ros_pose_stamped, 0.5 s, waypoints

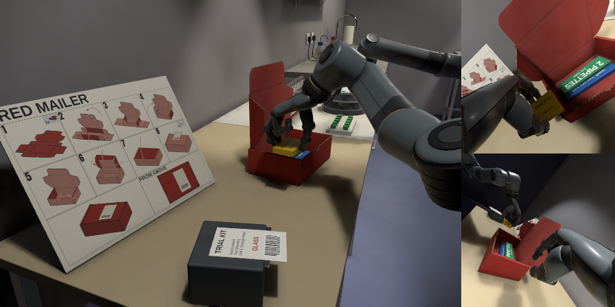R 545 -278 158, 28 48 -83, 42 71 56, 4, tips 17 32 123, 25 61 125, 6 44 75, -13 40 67. L 555 85 122, -1 2 -100, -99 14 1, 46, tips 17 -16 123, 26 -79 125, 6 -79 124, -13 -42 56. Base. Camera 354 868 404, 39 -85 -36, -91 -41 -1
right_pose: {position: {x: 0.5452, y: -0.2781, z: 0.1584}, orientation: {x: 0.252, y: 0.922, z: 0.283, w: 0.076}}
right_gripper: {position: 0.0041}
right_thumb: {thumb_x: 0.0171, thumb_y: 0.0320, thumb_z: 0.1235}
right_index: {index_x: 0.0248, index_y: 0.0614, index_z: 0.1249}
right_middle: {middle_x: 0.0056, middle_y: 0.0439, middle_z: 0.0748}
right_ring: {ring_x: -0.0131, ring_y: 0.0404, ring_z: 0.0667}
left_pose: {position: {x: 0.5546, y: 0.0846, z: 0.1217}, orientation: {x: -0.656, y: 0.755, z: 0.008, w: 0.002}}
left_gripper: {position: 0.0461}
left_thumb: {thumb_x: 0.0172, thumb_y: -0.0164, thumb_z: 0.1233}
left_index: {index_x: 0.0265, index_y: -0.0790, index_z: 0.1246}
left_middle: {middle_x: 0.0056, middle_y: -0.0791, middle_z: 0.1242}
left_ring: {ring_x: -0.0135, ring_y: -0.0420, ring_z: 0.0563}
base: {forward: 0.0000, left: 0.0000, turn_left: 0.000}

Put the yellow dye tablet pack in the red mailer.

right_pose: {position: {x: 0.5452, y: -0.2781, z: 0.1585}, orientation: {x: 0.252, y: 0.922, z: 0.284, w: 0.076}}
right_gripper: {position: 0.0044}
right_thumb: {thumb_x: 0.0171, thumb_y: 0.0317, thumb_z: 0.1235}
right_index: {index_x: 0.0247, index_y: 0.0616, index_z: 0.1249}
right_middle: {middle_x: 0.0056, middle_y: 0.0435, middle_z: 0.0748}
right_ring: {ring_x: -0.0131, ring_y: 0.0400, ring_z: 0.0667}
left_pose: {position: {x: 0.5731, y: -0.0356, z: 0.1087}, orientation: {x: -0.646, y: 0.763, z: 0.006, w: -0.003}}
left_gripper: {position: 0.0316}
left_thumb: {thumb_x: 0.0192, thumb_y: -0.0354, thumb_z: 0.1195}
left_index: {index_x: 0.0255, index_y: -0.0686, index_z: 0.1236}
left_middle: {middle_x: 0.0056, middle_y: -0.0695, middle_z: 0.1221}
left_ring: {ring_x: -0.0134, ring_y: -0.0421, ring_z: 0.0562}
